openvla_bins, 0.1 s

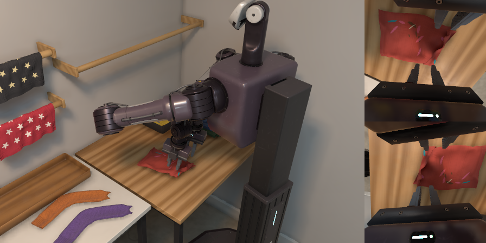R 32 139 1541, -15 86 49, -92 -31 25, 21. L -37 187 1470, -16 75 64, 91 36 -20, 30. Base. Camera 1822, 3 -84 -54

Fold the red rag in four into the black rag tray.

117 121 132 129 129 126 57 128 128 128 128 128 128 69 128 128 128
